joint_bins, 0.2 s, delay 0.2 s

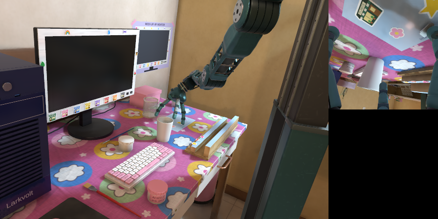R joints 72 39 43 47 -84 129, 323 -373 54, 9 50 -86, -96 26 5, 148, tips 0 -84 152, 73 42 153, -73 42 153. Torso joints 688. Base. Camera 188 798 548, 14 -92 -36, -98 -19 11

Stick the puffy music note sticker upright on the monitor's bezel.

128 128 128 128 128 128 255 128 128 128 128 128 128 128 128 128 128 128 128 128
